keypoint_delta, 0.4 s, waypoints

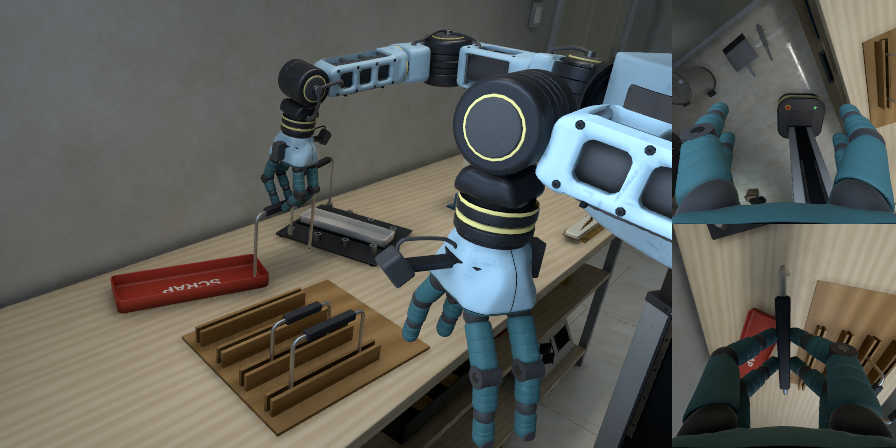R -59 406 958, -9 100 5, 78 10 -61, 7, tips 18 -12 129, 19 11 130, -19 12 130, -19 -11 130. L 133 311 385, 0 100 0, -31 0 95, 112, tips 19 66 131, 19 -66 131, -19 -66 131, -19 66 131. Base. Camera 585, 3 42 91, 100 -8 0

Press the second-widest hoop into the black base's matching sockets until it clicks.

R559502657505500492496499504t500527483i500460468m500460469r500540468 L500500500500500500500500500 B500500500
